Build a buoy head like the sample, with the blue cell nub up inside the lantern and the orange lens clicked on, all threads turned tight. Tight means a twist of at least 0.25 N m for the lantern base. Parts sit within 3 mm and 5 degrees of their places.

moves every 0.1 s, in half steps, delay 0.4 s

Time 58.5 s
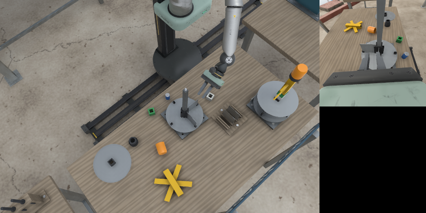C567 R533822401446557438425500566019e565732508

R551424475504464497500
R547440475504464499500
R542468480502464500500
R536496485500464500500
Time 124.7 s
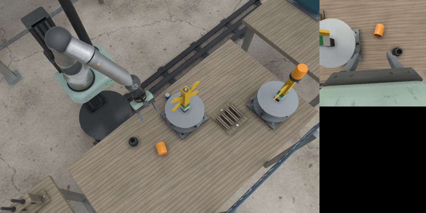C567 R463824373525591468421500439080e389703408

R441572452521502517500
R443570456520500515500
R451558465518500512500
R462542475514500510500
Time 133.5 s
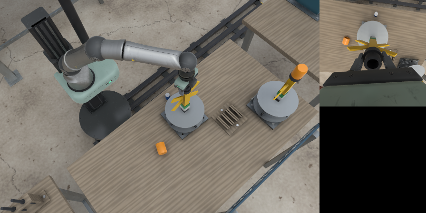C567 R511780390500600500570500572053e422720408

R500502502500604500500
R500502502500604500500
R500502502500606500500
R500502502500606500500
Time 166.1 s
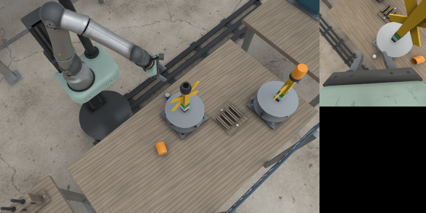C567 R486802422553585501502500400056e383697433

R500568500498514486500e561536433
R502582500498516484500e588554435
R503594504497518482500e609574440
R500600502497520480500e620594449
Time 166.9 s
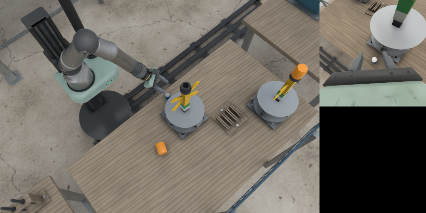C567 R485839422569570483476500403056e412712411

hold
hold
hold
hold
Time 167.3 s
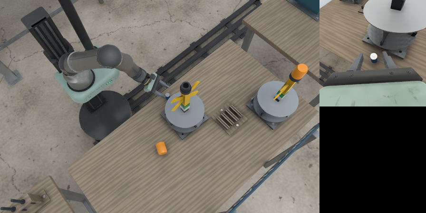C567 R485853422573563474467500406056e431731405

hold
hold
R502500502
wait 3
R508518497
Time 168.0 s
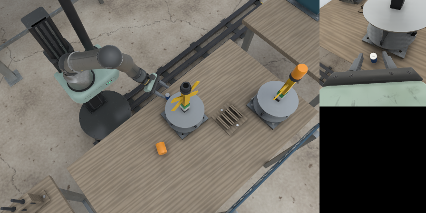C567 R485853422573563474467500406056e432731405

R517536494
R519538493
R515532494
R511524494
R508514497
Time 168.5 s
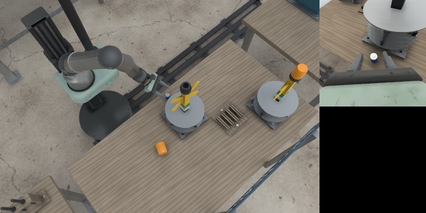C567 R486854422573563474467500406056e433733405

R502506500
R500502500500502500500
hold
hold
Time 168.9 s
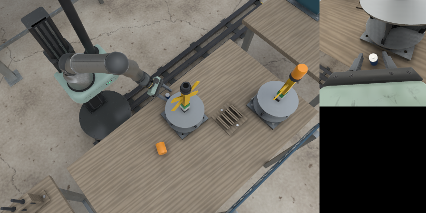C567 R489861420573563474467500406056e438740403

R500500500500500500460
R500500500500500500460
R500500500500500500460
R500500500500500500474
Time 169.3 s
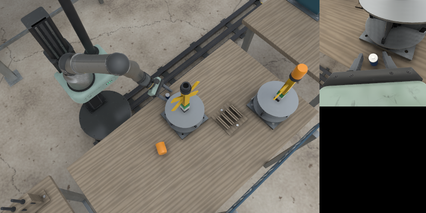C567 R490862420573563473466500406056e438741403

hold
hold
hold
hold
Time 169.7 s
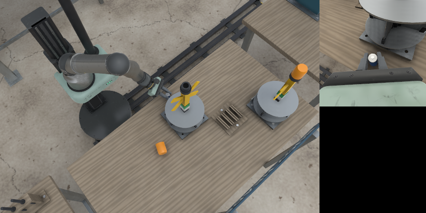C567 R490862420573563473466500406025e438741403

R500454500e472450516
R500410502500504500500
R498392502500508500500
R500396500500512500500
R503394495500514500500
R507394493498514500500
R510396486498514498500
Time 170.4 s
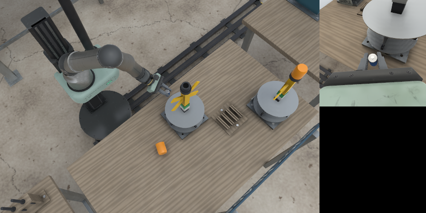C567 R490849421572563472464500407025e432731406

R514398482500516498500
R515398478500516498500
R517398475498514498500
R516400473498514498500
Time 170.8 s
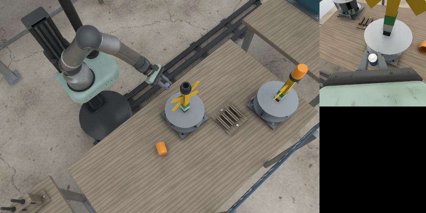C567 R491826419569563465455500411025e414712416

R518400471497514496500
R518400471497514496500
R518400469498516498500
R518402469498516498500
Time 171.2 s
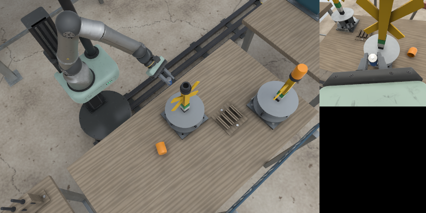C567 R494803414566561456445500417025e397702425

R520402469498514498500
R522402467498516498500
R527410460500516500500
R539436446502516502500
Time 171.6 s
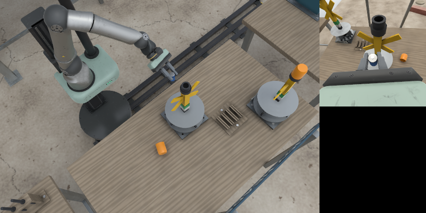C567 R498781408561560448436500423025e386698430

R547464435505518503500
R546492441505514503500
R534510457503508504500
R519510475500504502500
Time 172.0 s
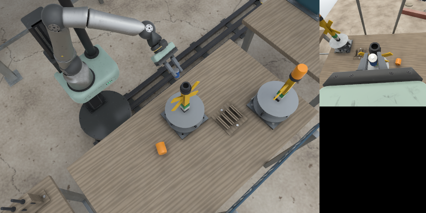C567 R504760400555559441427500431025e384697430

hold
hold
hold
R500504500
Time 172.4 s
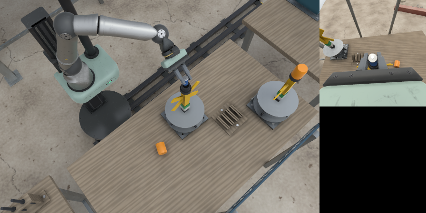C567 R512759388547563439421499438025e396701423

R500508500
R500510500
R498512500
R498512500
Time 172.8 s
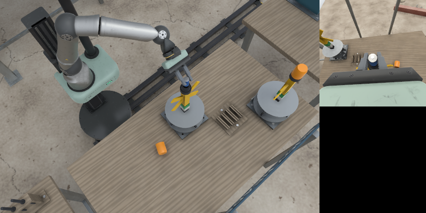C567 R513759388547563438421499439025e397702422

R500510500
R500506500
R500502500502500500500
hold
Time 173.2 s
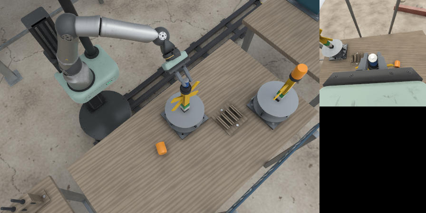C567 R512762388548563438421499439025e397702422

hold
R500510502
R498522500
R500522502
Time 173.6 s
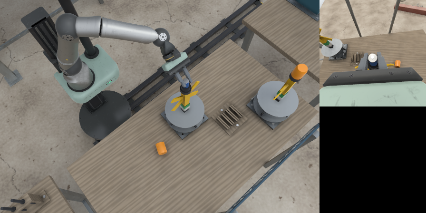C567 R513763388548563439421500439025e397702422

R500516502500500500524
R500510500
hold
R498500498
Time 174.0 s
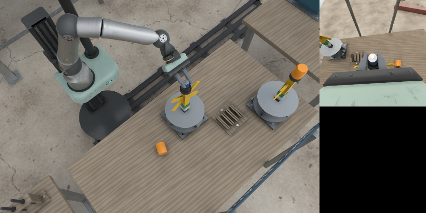C567 R512766388548563439421500439025e398702422

hold
hold
hold
R483460508
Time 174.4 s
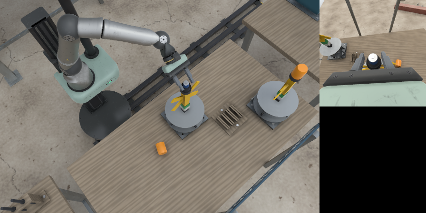C567 R512768388548563439421500439049e398703422

R463426509502502502529
R448432477507506505500
R450468430511508508500
R449500408514508510500
R447522411513508508500
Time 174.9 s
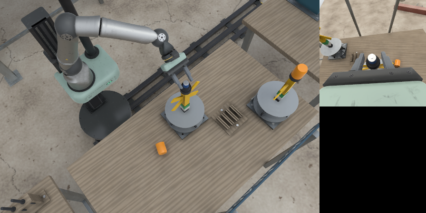C567 R510762389547563439421500439049e396702423

R449544414513508508500
R450558418511510508500
R455572428511510508500
R461584439513508508500
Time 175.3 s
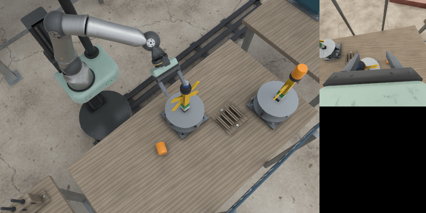C567 R498756374540571442418500443078e387699423

R467594450515508508500
R472600460515510508500
R480604471513508508500
R482606476513508506500
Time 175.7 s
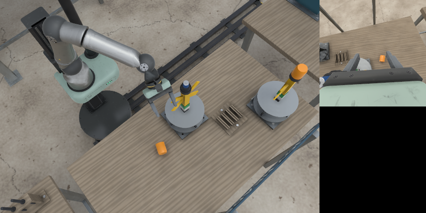C567 R488770357531578447414500449078e387699418

R485608482513508506500
R488610486513508506500
R490610489513508506500
R491608491513508506500
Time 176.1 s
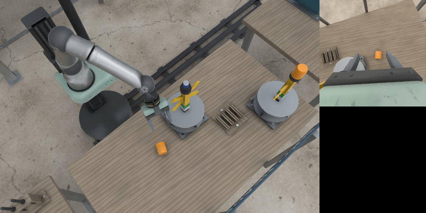C567 R482793349523586454411500455078e392703409

R493610491513508506500
R493610491513508504500
R493610493515508504500
R491606493513508504500
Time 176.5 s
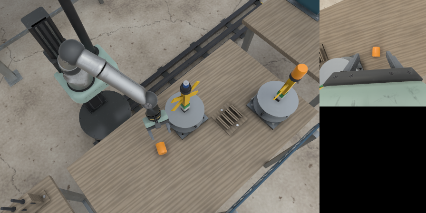C567 R480818346516591462408500460078e401711398

R493588493511506505500
R495564497508504503500
R497534496
hold
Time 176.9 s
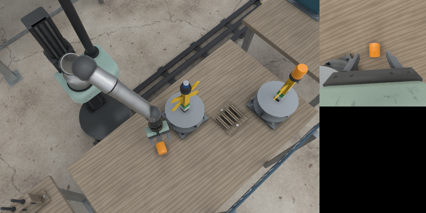C567 R478842344510595471406500467078e410723387

hold
hold
R503532490
R507564479
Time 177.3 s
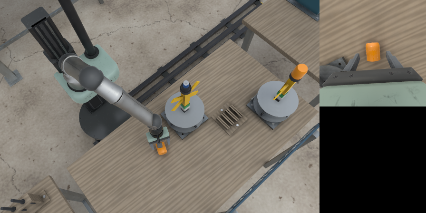C567 R477854343508597475405500469078e415732381

R507562479
R504540487
R503524492500502500500
R501516494
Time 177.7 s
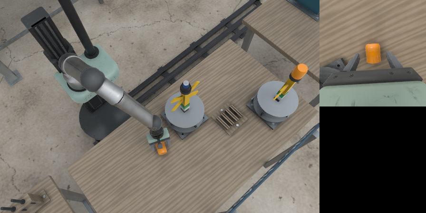C567 R477859341508597475405500469078e416733380

R500506498500500500500
hold
hold
R500500500500500500460
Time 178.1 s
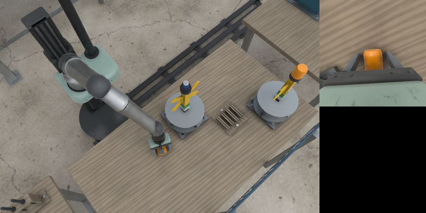C567 R478867338508597475405500470078e420741377

R500500500500500500460
R500500500500500500460
R500500500500500500460
R500500500500500500490
R500500500500500500490
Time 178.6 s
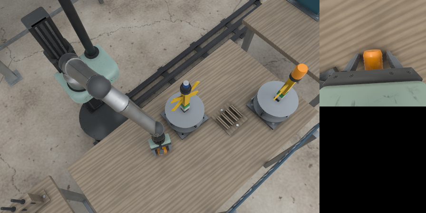C567 R478868338508597475405500470063e420742376

R500500500500500500490
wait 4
R502454500496498499500
R502408502490498497500
R503388506481496493500
R505394505475494491500
R507392507470492490500
R507392507468492488500e490432600
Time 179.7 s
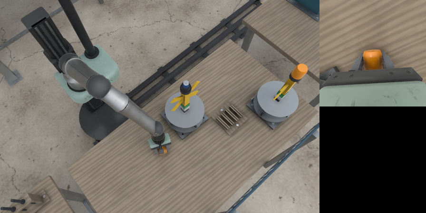C567 R479864338508596474405500469050e419739378

R507392507468492488500
R507390509468492488500
R507390507470492486500
R507390507470492486500
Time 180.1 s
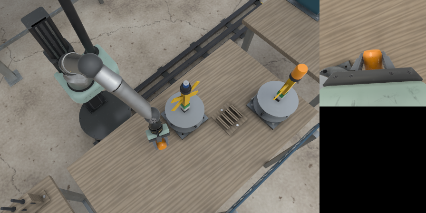C567 R480840339516589458406500465050e415722393

R507392509470492486500
R508390511467492484500
R512390514467492484500
R517392522469492484500
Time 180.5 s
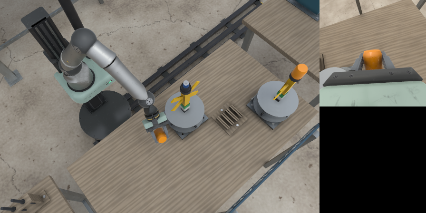C567 R481815341528574439409500459050e409710413

R522396529469492482500
R530400538469492482500
R537406545469494482500
R540412551469494482500
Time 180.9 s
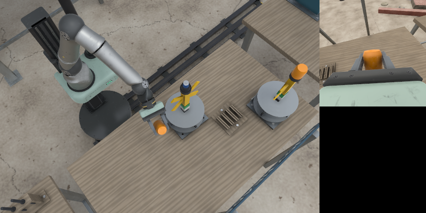C567 R483791344540554426412500453050e399702423

R545418560471492480500
R548426566471492480500
R552438569471492480500
R553454573471492480500
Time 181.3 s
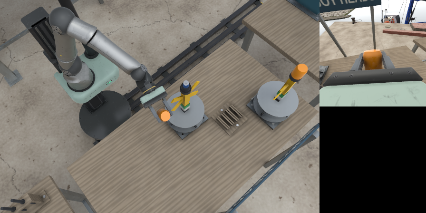C567 R489768352550530419415500448050e391699428

R554476581471494480500
R554494583471494480500
R546504570477494483500e566528521
R534508552484496486500
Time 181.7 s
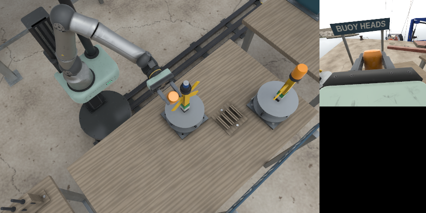C567 R500752366557504418418501443050e393699431

R518504530491498493500
hold
hold
hold
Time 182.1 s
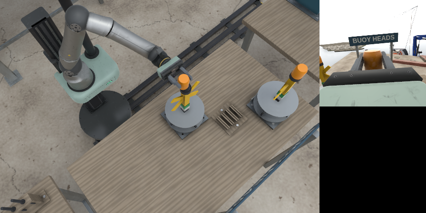C567 R511749383560479423421500439050e405704435

hold
hold
R503524493509500507500
R507548489518500514500
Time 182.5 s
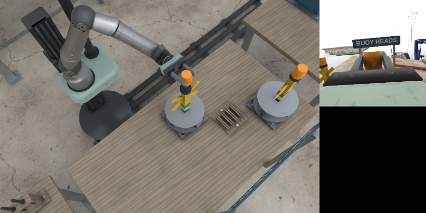C567 R513750387560474424421500438050e409706436

R505544491516500512500
R503530493509500507500
R502518498505500503500
R500510500
R496506503
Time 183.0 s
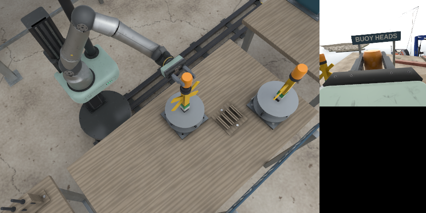C567 R514755386561482423421500438050e409707435

R495502505
R495500507493500497500
R495498507489500492500
R495500507486500490500
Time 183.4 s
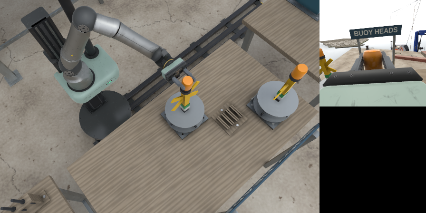C567 R514759385561488422421501438050e410707435

R495500507486500490500
R499502504491500493500
R500504500
hold
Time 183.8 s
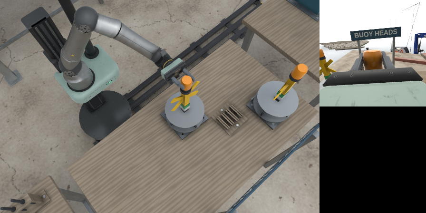C567 R513760386561482423421500438050e412708435

hold
hold
R500516500
R500528500
